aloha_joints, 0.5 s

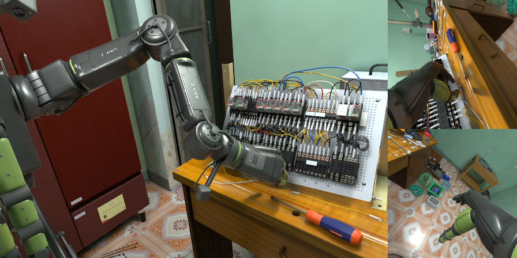R joints 116 11 -90 84 -100 87 -106, 522 32 295, 0 0 -100, 100 0 0, 96, tips 15 -12 123, 21 106 124, 4 106 125, -13 107 122, -28 104 102. L joints -59 129 21 100 41 -64 68, 494 519 46, -16 68 -71, -98 -22 1, 10, tips 15 -28 125, 15 -64 125, 6 -44 75, -10 -41 66, -21 -39 60. Torso joints 298. Camera 767 28 425, -68 63 -38, 71 69 -12
[-1.022, 2.244, 0.373, 1.748, 0.716, -1.115, 1.182, 0.11, 0.015, -0.028, 0.125, 0.015, -0.064, 0.125, 0.006, -0.044, 0.075, -0.010, -0.041, 0.066, -0.021, -0.039, 0.060, 2.027, 0.191, -1.568, 1.470, -1.753, 1.520, -1.856, 1.00, 0.015, -0.012, 0.123, 0.021, 0.106, 0.124, 0.004, 0.106, 0.125, -0.013, 0.107, 0.122, -0.028, 0.104, 0.102, 0.298]

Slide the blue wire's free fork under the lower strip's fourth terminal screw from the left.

[-1.022, 2.244, 0.373, 1.748, 0.716, -1.115, 1.182, 0.00, 0.015, -0.036, 0.123, 0.016, -0.057, 0.123, 0.006, -0.044, 0.073, -0.010, -0.040, 0.066, -0.022, -0.039, 0.060, 2.027, 0.191, -1.568, 1.470, -1.753, 1.520, -1.856, 1.00, 0.015, -0.012, 0.123, 0.021, 0.106, 0.124, 0.004, 0.106, 0.125, -0.013, 0.107, 0.122, -0.028, 0.104, 0.102, 0.298]
